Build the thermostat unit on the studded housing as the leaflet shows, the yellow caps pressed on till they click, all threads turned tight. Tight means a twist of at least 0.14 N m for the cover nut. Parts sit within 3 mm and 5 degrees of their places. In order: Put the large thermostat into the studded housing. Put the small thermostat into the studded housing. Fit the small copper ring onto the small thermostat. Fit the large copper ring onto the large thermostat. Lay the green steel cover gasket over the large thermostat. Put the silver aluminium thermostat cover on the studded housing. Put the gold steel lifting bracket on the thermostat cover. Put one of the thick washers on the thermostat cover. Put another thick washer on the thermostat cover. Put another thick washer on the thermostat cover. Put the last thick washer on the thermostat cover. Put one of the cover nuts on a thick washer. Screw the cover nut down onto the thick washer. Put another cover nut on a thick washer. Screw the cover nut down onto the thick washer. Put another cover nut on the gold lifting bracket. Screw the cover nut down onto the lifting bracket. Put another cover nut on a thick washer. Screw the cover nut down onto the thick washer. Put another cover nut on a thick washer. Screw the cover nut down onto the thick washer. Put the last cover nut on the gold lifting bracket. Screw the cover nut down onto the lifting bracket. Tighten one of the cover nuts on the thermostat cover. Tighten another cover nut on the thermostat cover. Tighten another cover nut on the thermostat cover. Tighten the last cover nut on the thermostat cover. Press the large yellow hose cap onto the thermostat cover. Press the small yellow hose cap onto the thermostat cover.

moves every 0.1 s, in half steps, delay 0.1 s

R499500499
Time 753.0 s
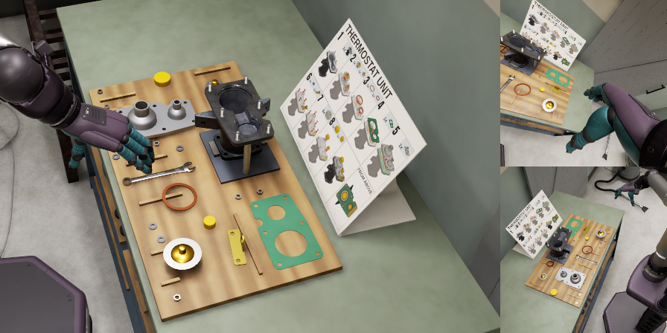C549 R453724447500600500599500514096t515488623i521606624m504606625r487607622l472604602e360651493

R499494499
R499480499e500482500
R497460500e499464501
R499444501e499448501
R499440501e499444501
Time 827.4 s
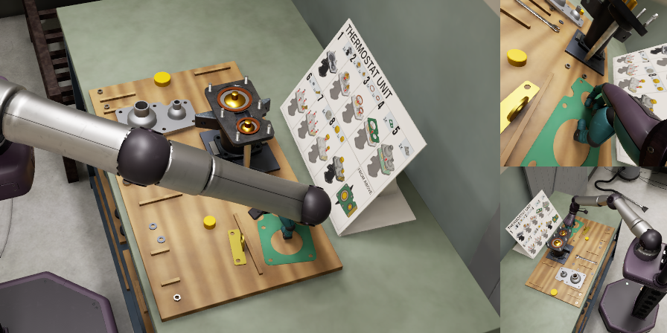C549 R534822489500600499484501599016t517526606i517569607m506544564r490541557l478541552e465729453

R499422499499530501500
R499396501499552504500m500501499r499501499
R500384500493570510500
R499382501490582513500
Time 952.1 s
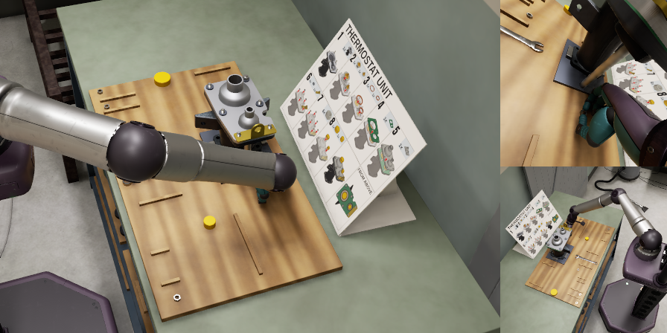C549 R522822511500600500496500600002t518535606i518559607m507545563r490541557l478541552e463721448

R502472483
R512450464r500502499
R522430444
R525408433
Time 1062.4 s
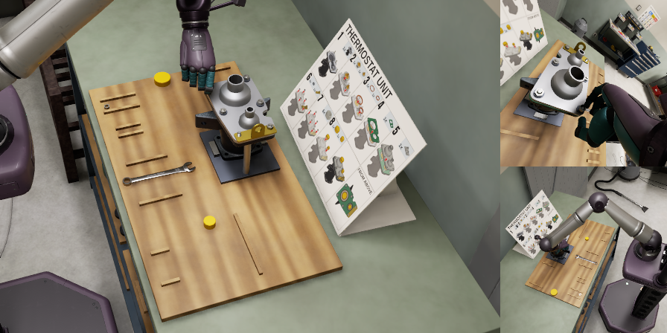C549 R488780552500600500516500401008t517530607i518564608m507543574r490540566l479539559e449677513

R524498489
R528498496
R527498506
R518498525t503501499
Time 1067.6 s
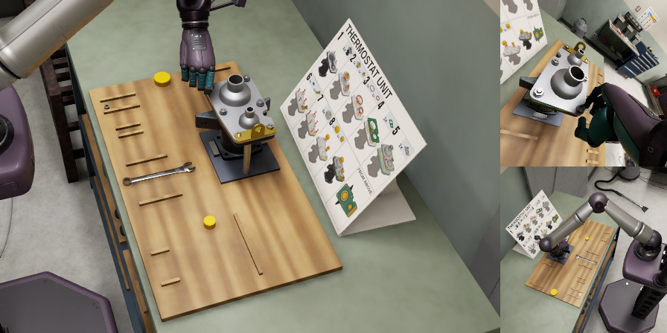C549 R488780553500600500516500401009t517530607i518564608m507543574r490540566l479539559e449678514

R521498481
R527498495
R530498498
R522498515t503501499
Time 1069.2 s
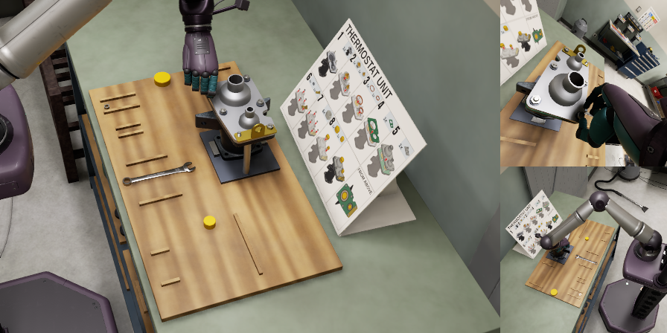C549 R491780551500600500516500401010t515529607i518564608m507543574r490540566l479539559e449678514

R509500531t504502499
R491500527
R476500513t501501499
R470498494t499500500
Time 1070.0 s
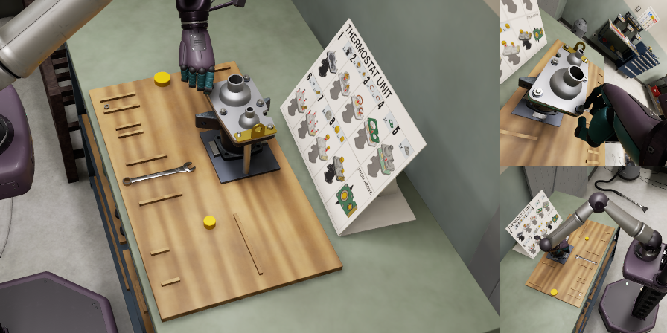C549 R488780554500600500516500401008t518531607i518564608m507543574r490540566l479539559e449679515

hold
hold
R505498483
R512498473501500499500
R518498473
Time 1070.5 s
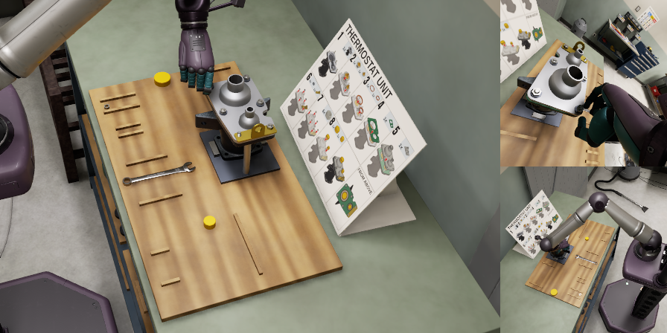C549 R488780552500600500516500401008t518531607i518564608m507543574r490540566l479539559e449678514

R519498485
R524498492
R527500495
R520498514
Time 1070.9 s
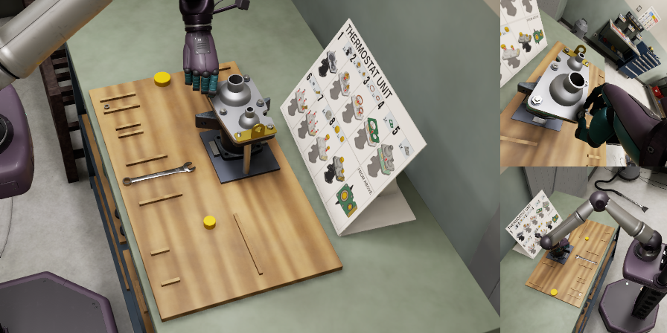C549 R491780551500600500516500401010t516529608i518564608m507543574r490540566l479539559e449678513

R505498530t502502498
R490498529
R476500513
R470500499t500500501
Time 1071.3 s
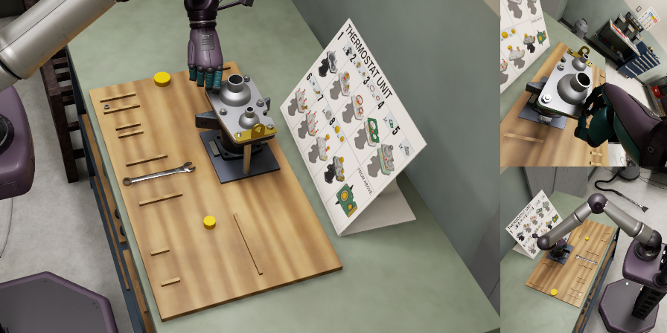C549 R492780555500600500516500401009t518531606i518564608m507543574r490540566l479539559e450680516

R469498495
R478498479
R493498463
R512498464i500498499
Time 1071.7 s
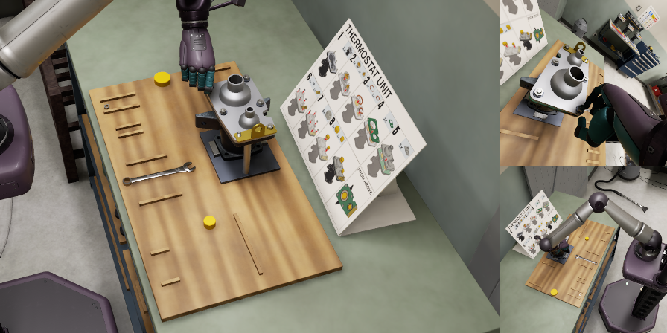C549 R488780554500600500516500401009t518530607i518564608m507543574r490540566l479539559e449679515

R521498481i500499500
R527500495t500501499
R530500498
R522500515
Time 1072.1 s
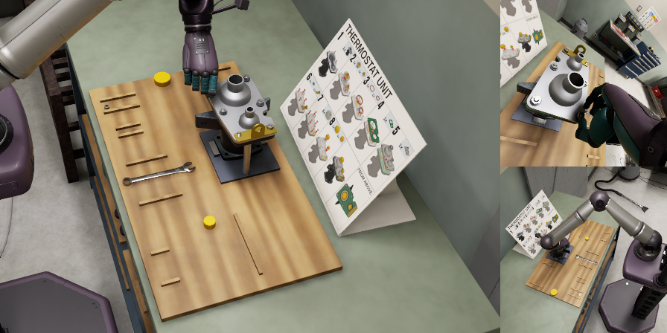C549 R491780551500600501516500401010t515529607i518563608m507543574r490540566l479539559e449678513

R508498529t503502499
R488498527t502502499
R476498513t501501500
R470498499t499500500
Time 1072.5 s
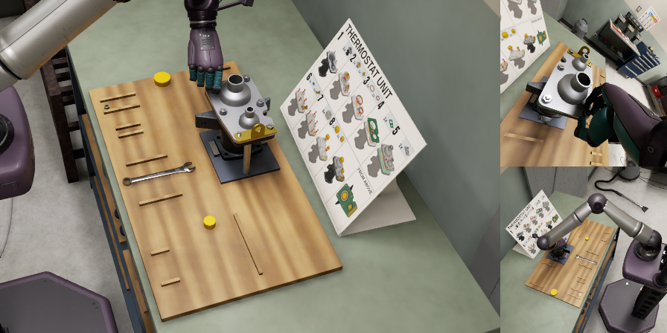C549 R492780555500600500516500401008t518531606i518564608m507543574r490540566l479539559e450680516

R469498495i500500499
R478498479i500499499e490482493
R493500463
R512498464
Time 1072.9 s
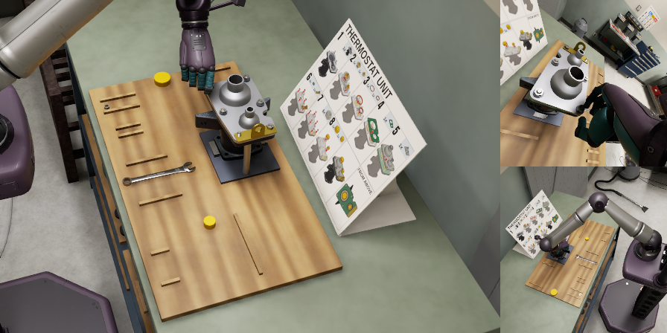C549 R488780553500600500516500401008t517531606i518564608m507543574r490540566l479539559e448677514

R521498481
R527498495
R530500498t503501499
R522500515
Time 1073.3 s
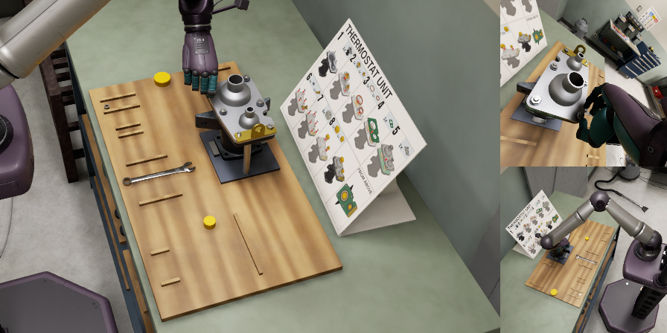C549 R490780551500600501516501401010t514529607i518564608m507543574r490540566l479539559e449677513

R507500531t504502498
R490498529
R476498513t500501500
R470498499t499500501
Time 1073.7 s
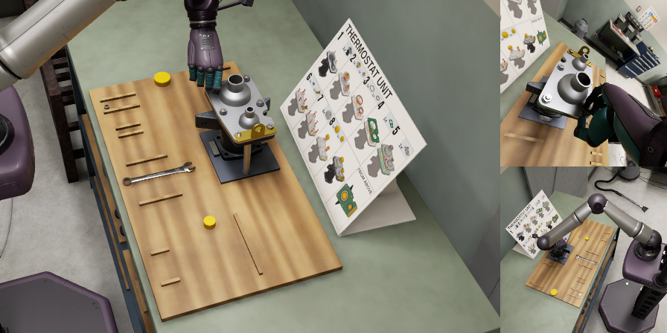C549 R492780555501600500516500401009t519531606i518565608m507543574r490540566l479539559e449680516

R469498495
R478498479
R492498462i500497500
R510498463i500498500
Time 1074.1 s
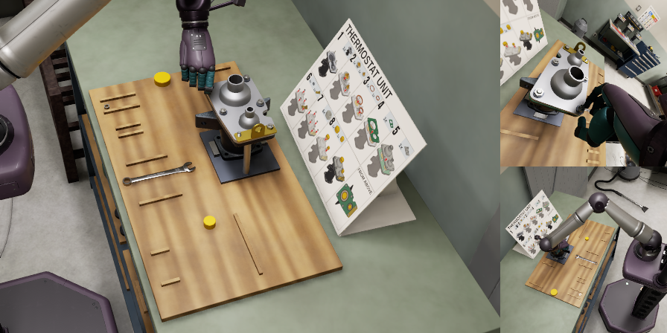C549 R488780553500600500516500401008t518530607i518564608m507543574r490540566l479539559e448677514

R521498481
R527500495i500501500
R531500499
R524500515t504502499
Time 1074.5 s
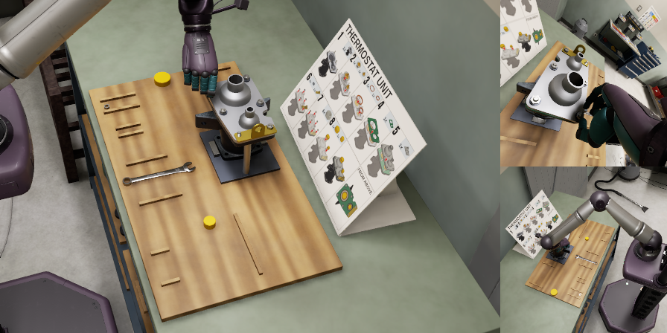C549 R491780551500600501516501401010t515529608i518564608m507543574r490540566l479539559e449678513

R508500529t503502498
R490498529t502503498
R476498513t500501500
R470498494t499500500
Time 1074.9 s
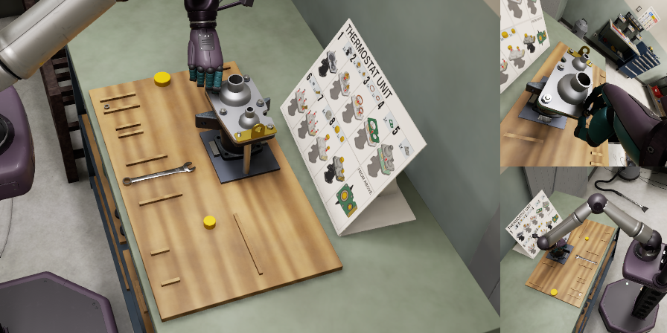C549 R492780555500600500516500401009t518531606i518565608m507543574r490540566l479539559e449680516

R467498488i500498499
R476498491
R487498493
hold
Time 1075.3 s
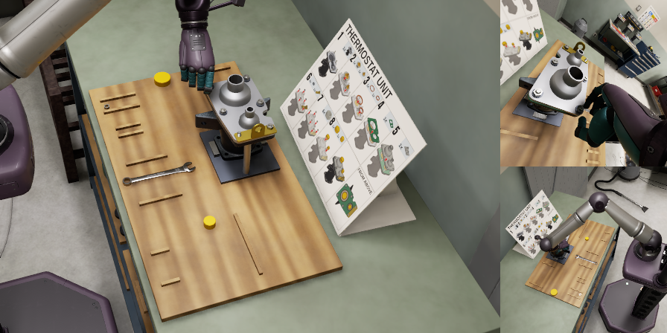C549 R488780554500600500516500401008t517531606i518564608m507543574r490540566l479539559e448678515

hold
hold
R505498486
R511498474
R518498475
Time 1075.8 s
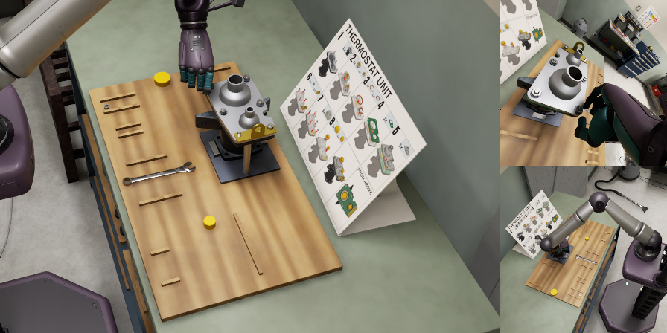C549 R488780552500600500516500401008t517531606i518564608m507543574r490540566l479539559e449678514

R519498485
R524500492
R527500495
R520500514499500501500t502501499
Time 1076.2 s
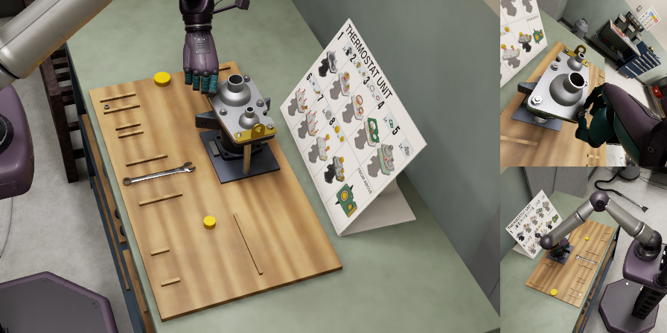C549 R491780551500600501516501401010t516529607i518564608m507543574r490540566l479539559e449678513

R505500530t503502499
R491500527
R476498513t500501500
R470498499t499500500
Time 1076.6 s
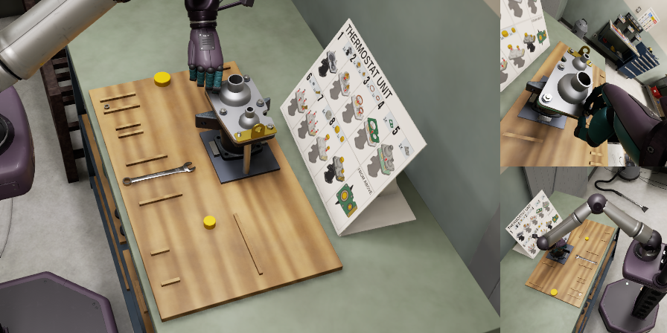C549 R492780555500600500516500401008t518531606i518564608m507543574r490540566l479539559e450681516

R466498495i500499500
R478498479501500499500
R493498463
R512498464
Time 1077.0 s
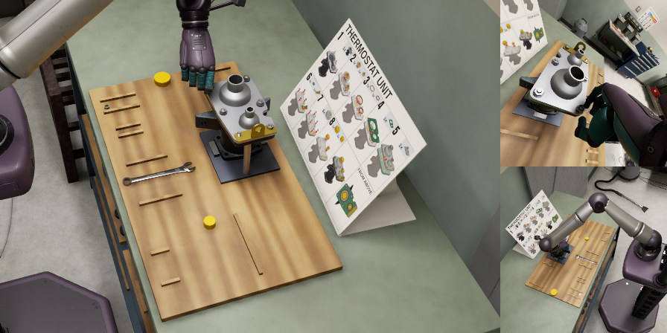C549 R488780553500600500516500401008t518531606i518564608m507543574r490540566l479539559e449678514

R521498481
R525500494
R530500498
R520500514
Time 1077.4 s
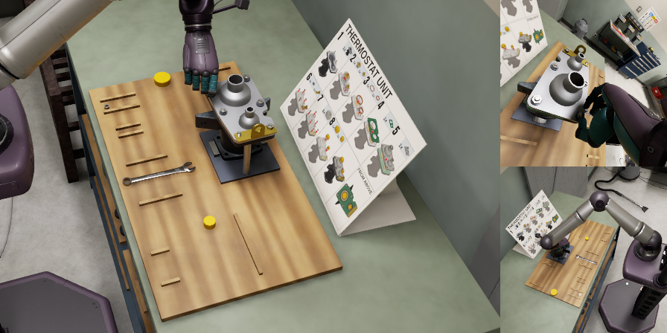C549 R491779552500600500517500401009t516529607i518564608m507543574r490540566l479539559e450679513

R508500529t502501499
R489500526
R476498513
R470498499
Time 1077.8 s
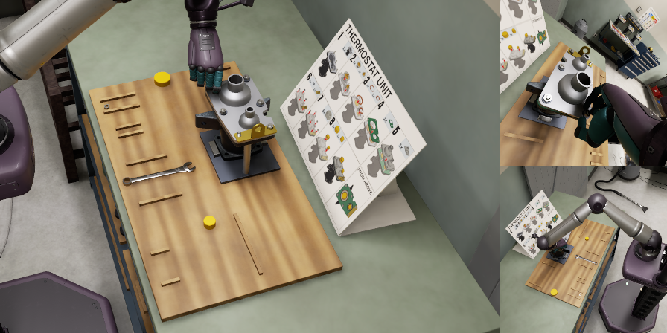C549 R492780555500600500516500401009t518530606i518565608m507543574r490540566l479539559e450681516

R466498495
R478498479
R493500463e495480482
R512498464
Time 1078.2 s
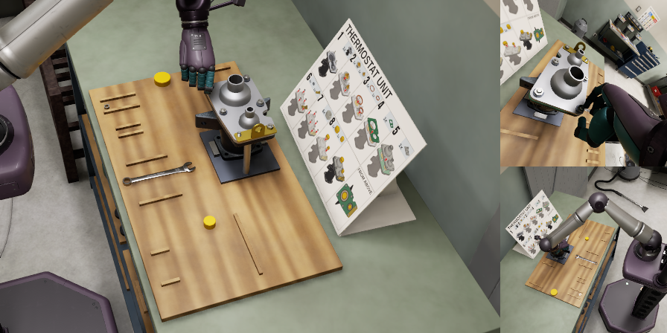C549 R488780553500600500516500401009t518530606i518564608m507543574r490540566l479539559e449678514

R521498481
R525500494t500501500
R530500498
R520500514
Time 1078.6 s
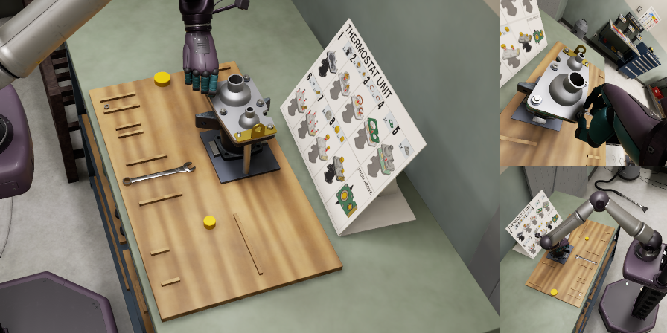C549 R491779551500600500516500401010t516529607i518564608m507543574r490540566l479539559e449678514

R507500531
R490500529t501502499
R476498513
R470498494
